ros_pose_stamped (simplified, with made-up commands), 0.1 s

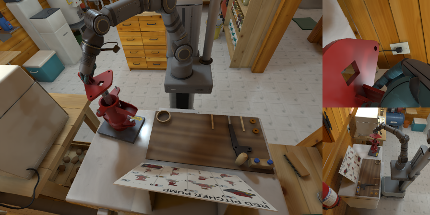R 421 -359 341, -17 -43 -89, 98 -17 -11, 11, tips 12 23 104, 13 53 105, 5 38 52. Base. Camera 853 20 722, -62 -14 -78, -12 99 -9
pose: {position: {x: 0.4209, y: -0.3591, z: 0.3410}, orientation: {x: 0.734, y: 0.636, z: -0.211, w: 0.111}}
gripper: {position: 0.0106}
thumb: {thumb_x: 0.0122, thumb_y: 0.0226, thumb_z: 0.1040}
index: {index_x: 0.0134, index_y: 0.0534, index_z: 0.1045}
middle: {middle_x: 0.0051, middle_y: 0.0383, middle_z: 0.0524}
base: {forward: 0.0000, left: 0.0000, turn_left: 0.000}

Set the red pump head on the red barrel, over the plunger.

pose: {position: {x: 0.4221, y: -0.3590, z: 0.3380}, orientation: {x: 0.725, y: 0.635, z: -0.238, w: 0.118}}
gripper: {position: 0.0000}
thumb: {thumb_x: 0.0148, thumb_y: 0.0618, thumb_z: 0.0821}
index: {index_x: 0.0198, index_y: 0.0178, index_z: 0.0825}
middle: {middle_x: 0.0051, middle_y: 0.0373, middle_z: 0.0529}
base: {forward: 0.0001, left: -0.0001, turn_left: 0.000}
